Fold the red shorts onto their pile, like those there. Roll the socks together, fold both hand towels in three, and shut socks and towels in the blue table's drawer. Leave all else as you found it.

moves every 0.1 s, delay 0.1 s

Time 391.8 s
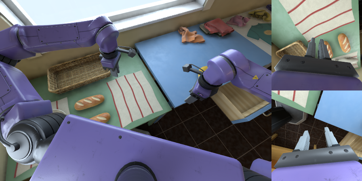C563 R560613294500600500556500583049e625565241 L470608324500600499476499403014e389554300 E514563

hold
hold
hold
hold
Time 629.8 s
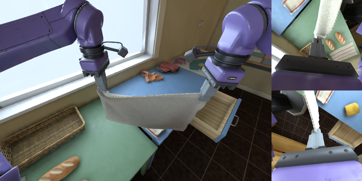C541 R554566308500600500515500599003e606530245 L464566322500600500486500401003e395534280 E509541

hold
hold
hold
hold
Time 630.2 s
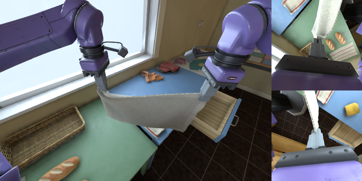C541 R554566308500600500515500599003e606530245 L464566322500600500486500401003e395534280 E509541

hold
hold
hold
hold
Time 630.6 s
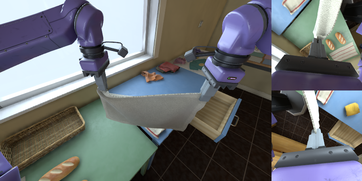C541 R554566308500600500515500599003e606530245 L464566322500600500486500401003e395534280 E509541

hold
hold
hold
hold
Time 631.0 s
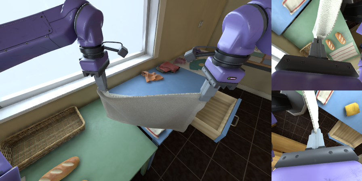C541 R554566308500600500515500599003e606530245 L464566322500600500486500401003e395534280 E509541

hold
hold
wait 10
B498500496
B495500487
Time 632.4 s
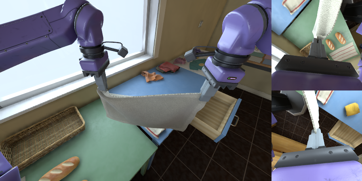C541 R554566308500600500515500599003e606530245 L465566321500600500486500401003e395534280 E509541

B490500476
L501499498500501500500 B485500465
R502499497 B481501455
R502499497501501500500 L501499498 B477501445
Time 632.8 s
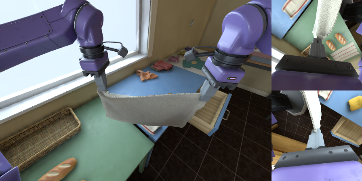C541 R554566308500600500514500599003e606530245 L465566321500600500485500401003e396534280 E509541

B474502438
B470502432
R500499498 L500500499 B468502425
B466502421
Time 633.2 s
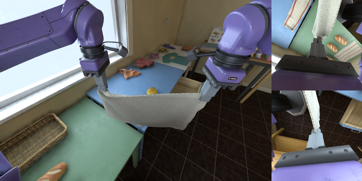C541 R554566308500600500515500599003e605530249 L465566322500600500485500401003e394534279 E509541

B464503417
B463503415
L500499499 B463503415
L500499499 B464503416
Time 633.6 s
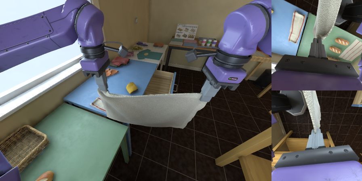C541 R554566308500600500515500599003e606531244 L465566322500600500485500401003e395534280 E509541

B465503418
B467503422
B469502429
B471502435
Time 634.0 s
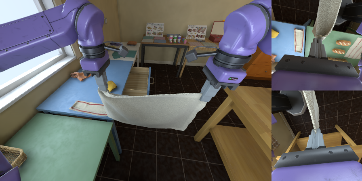C541 R554566308500600501515499599003e605531249 L465566322500600500485500401003e394534279 E509541

B474502442
B478502449
R499500501 B483501461
L498501501 B487501471
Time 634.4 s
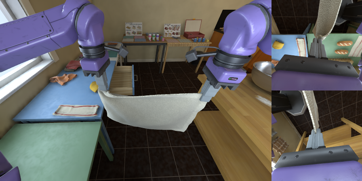C541 R554566308500600501515499599003e606531247 L465566322500600500485500401003e395534280 E509541

B492501481
R498500502 B496501490
L498500501 B501501497
R499500502 B506501499
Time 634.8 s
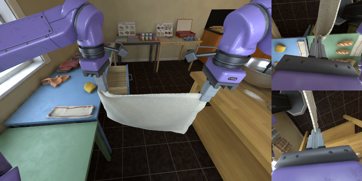C541 R554566308500600501515499599003e606530245 L465566322500600500485500401003e395535280 E509541

B511501499
B515501498
B519501497
B524500496
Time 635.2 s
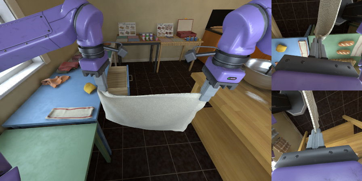C541 R554566308500600501515500599003e606530245 L464566322500600500485500401003e395535280 E509541

B528500496
B533500496
B537500497
B541500496
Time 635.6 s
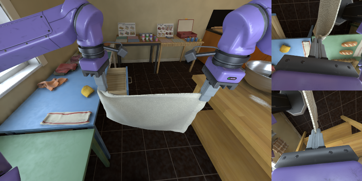C541 R554566308500600501515499599003e606530245 L464566322500600500485500401003e395535280 E509541

B544500496
B548500496
B552500496
B556500497
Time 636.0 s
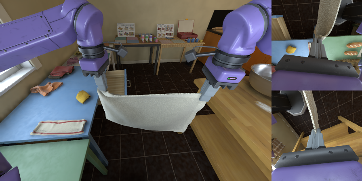C541 R554566308500600501515499599003e605530243 L464566322500600500485500401003e395535278 E509541

B559499497
B562499497
B565499498
B567499500
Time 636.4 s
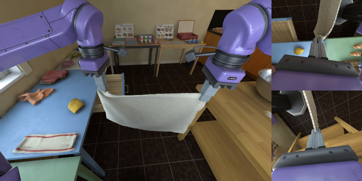C541 R554566308500600501515499599003e606530245 L464566322500600500485500401003e395535280 E509541

B570499500
B572499500
B574500501
B576500501
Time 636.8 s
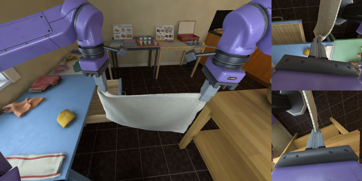C541 R554566308500600501515500599003e606530245 L464566322500600500485500401003e395535280 E509541

B578500501
B579500499
B579500500
B580500500
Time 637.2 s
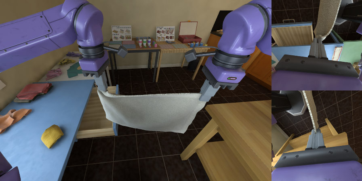C541 R554566308500600500515500599003e606530245 L464566322500600500485500401003e395535280 E509541

B581500500
B582500500
B581500500
B581500500
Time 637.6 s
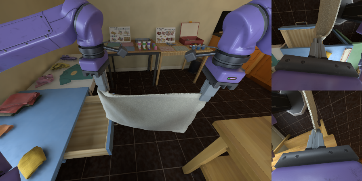C541 R554566308500600500515500599003e606530245 L464566322500600500485500401003e395534280 E509541

B580500500
R500500499500500500500 B580500500
B578500500
B577500500
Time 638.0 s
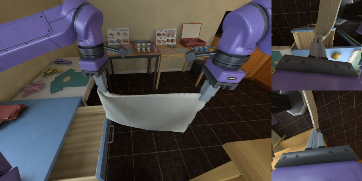C541 R554566308500600500515500599003e606530245 L464566322500600500485500401003e395534280 E509541

B575500500
R500499499 B574500500
B572500500
B570500500
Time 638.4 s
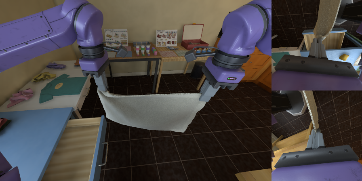C541 R554566308500600500515500599003e606530245 L464566322500600500485500401003e395534280 E509541

B567500500
B564500500
B561499500
B558499500
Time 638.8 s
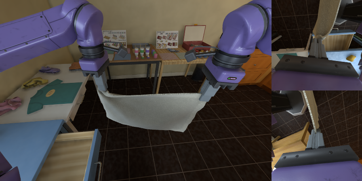C541 R554566308500600500515500599003e606530244 L464566322500600500485500401003e395534280 E509541

B554500500
B551500502
B548500501
B544500500
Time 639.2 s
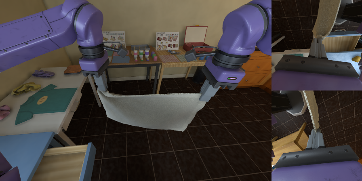C541 R554566308500600500515500599003e606530245 L464566322500600500485500401003e395534280 E509541

B539500500
B535500500
B532500500
B527500500
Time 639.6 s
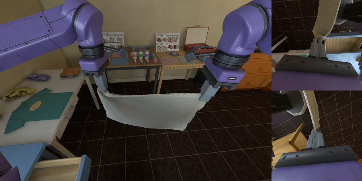C541 R554566308500600500515500599003e605530243 L464566322500600500485500401003e395534278 E509541

B523500500
B518500500
B514500500
B509500500
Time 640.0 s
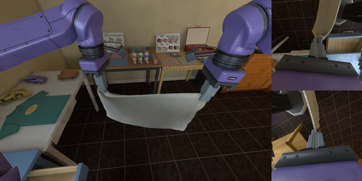C541 R554566308500600500515500599003e606530244 L464566321500600500485500401003e395534279 E509541

hold
B501500502
B501500506
B502500513
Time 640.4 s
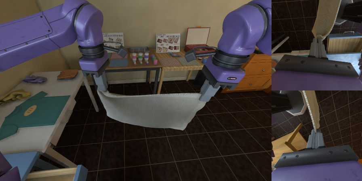C541 R554566308500600500515500599003e606530245 L464566322500600500485500401003e395535280 E509541

B503500520
B503500527
B504500533
B505500539
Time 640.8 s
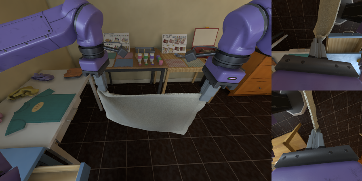C541 R554566308500600500515500599003e606530245 L464566322500600500485500401003e395534280 E509541

B506500545
R499500500500499500500 L499500500 B506500551
R499500501 L499500500500499500500 B507500556
B508500561
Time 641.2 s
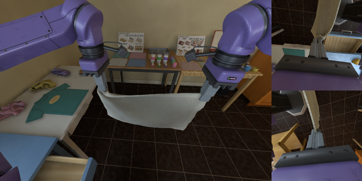C541 R554566308500600500515500599003e605530245 L464566322500600500485500401003e395535280 E509541

B508500565
R499500500 L499500500 B508500570
B509500574
B510500578
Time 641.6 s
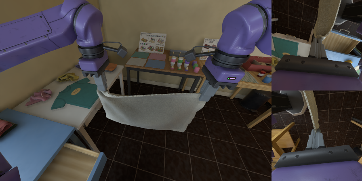C541 R554566308500600500514500599003e605530245 L464566321500600500486500401003e395535280 E509541

L499500500 B511500582
R499500501 B511501585
B511501588
B511501590
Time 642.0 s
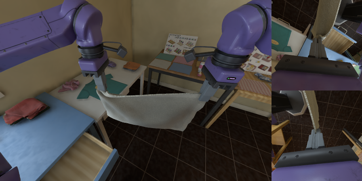C541 R553566308500600500514500599003e605530245 L464566321500600500486500401003e395535279 E509541

B512501591
B512501592
B512501592
B511501593
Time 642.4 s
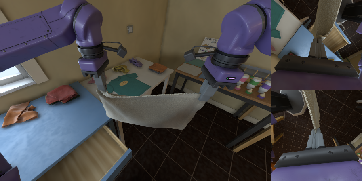C541 R553566308500600500514500599003e605530245 L464566321500600500486500401003e395535280 E509541

B512501592
B512501592
B512501590
B511501589
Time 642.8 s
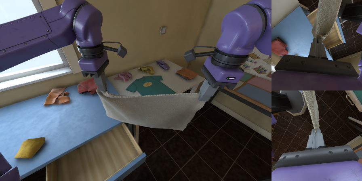C541 R553566308500600500514500599003e605530245 L464566321500600500486500401003e395535280 E509541

B510501586
B510501583
B510501579
B510501576
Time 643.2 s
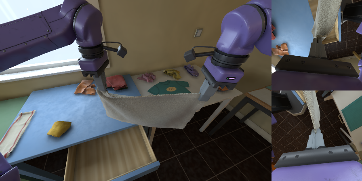C541 R553566309500600500514500599003e606530245 L464566321500600500486500401003e395535280 E509541

B509501572
B509501568
B508501562
B508501558
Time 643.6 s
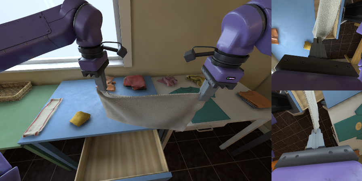C541 R553566308500600500514500599003e606530242 L464566321500600500486500401003e396535281 E509541

R501499499 B507500552
B506500547
L501500500 B505500541
B504500536
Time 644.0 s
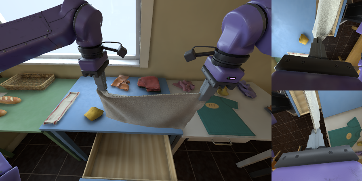C541 R554566308500600500514500599003e606530245 L464566321500600500486500401003e395535280 E509541

B504500529
R501500499 B503500523
B502500516
L502500500 B501500510
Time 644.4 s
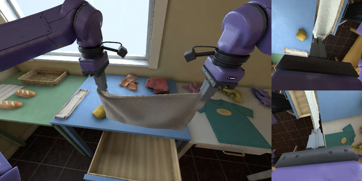C541 R554566308500600500514500599003e606530245 L464566321500600500486500401003e395535280 E509541

hold
L501499499
hold
hold
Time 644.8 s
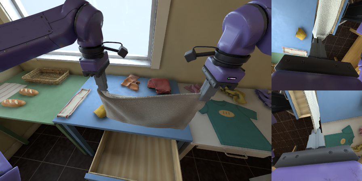C541 R554566308500600500514500599003e606530245 L464566321500600500486500401003e395535280 E509541

hold
hold
hold
hold
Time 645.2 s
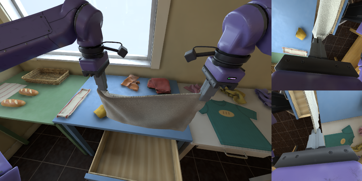C541 R554566308500600500514500599003e606530245 L464566321500600500486500401003e395535280 E509541

hold
hold
hold
hold
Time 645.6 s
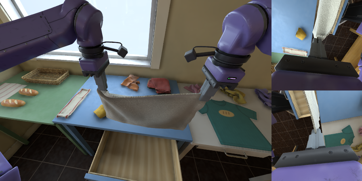C541 R554566308500600500514500599003e606530245 L464566321500600500486500401003e395535280 E509541

hold
hold
hold
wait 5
R501500504501500500500 L501500504501500499500
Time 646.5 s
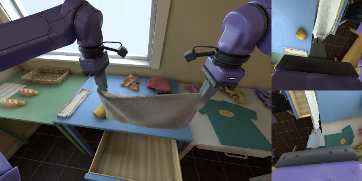C541 R554566308500600500514500599003e606530245 L464566321500600500486500401003e395535280 E509541

R502500508502500500500 L501500508502500498500
R503501515503500499500 L502501515503500497500
R504501520504500499500 L503501521504500496500
R505502525506499499500 L503502526505500495500
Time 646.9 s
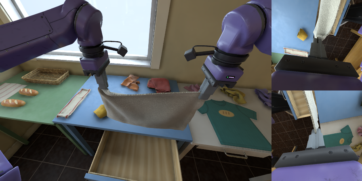C541 R555566312501600503515497599003e605530246 L465566325503600502485503401003e395535281 E509541

R506502529507499499500 L504502529506501494500
R507503531507499499500 L504503531506501493500
R507503531507500499500 L504503531506501493500
R507504531507500499500 L504504532506500493500
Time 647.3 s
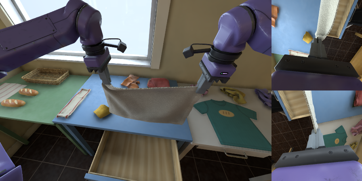C541 R557567321501600510514490599003e604531250 L466567335510599508485509402003e396538284 E509541

R506503531508500499500 L504504532507500493500
R506504531508500499500 L504504531507500493500
R506504530507500499500 L504504531507501493500
R507504530507500499500 L504504530507501493500
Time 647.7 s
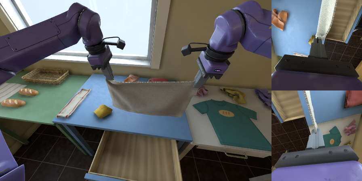C541 R558568331502598517514483597003e602532253 L468568345517597515485517403003e396540286 E509541

R507504530507500499500 L504504531507501493500
R507505531508500499500 L504505531507501493500
R506505530508500499500 L504505531507501493500
R506505530508500499500 L505505530506501494500
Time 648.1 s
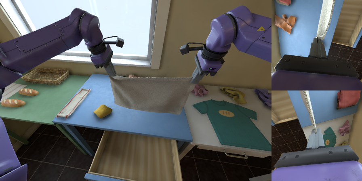C541 R561570341503597524514475596003e601533257 L469570354525595521485525404003e396543289 E509541

R506505530507500498500 L504505530506500494500
R506505530507500498500 L504505530506501494500
R506505530507500499500 L504505530506501495500
R506506530507500499500 L504506530506501495500
